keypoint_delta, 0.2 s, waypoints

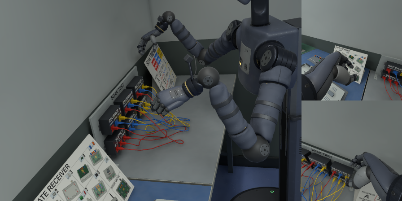R -108 583 1839, -19 89 -41, -96 -8 27, 47, tips 15 16 124, 21 77 125, 4 80 125, -12 79 122, -28 81 109. L -58 567 1122, -45 75 49, 85 21 48, 10, tips 15 -29 125, 15 -65 125, 6 -43 74, -10 -40 66, -21 -39 59. Base. Camera 953, -6 43 90, 99 15 0

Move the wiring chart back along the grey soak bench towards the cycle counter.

R493501546510505516518511512t501502500i500498500m500498500r500498500l500498500 L500500500i500500500m500499500r500500500l500500500 B500500500
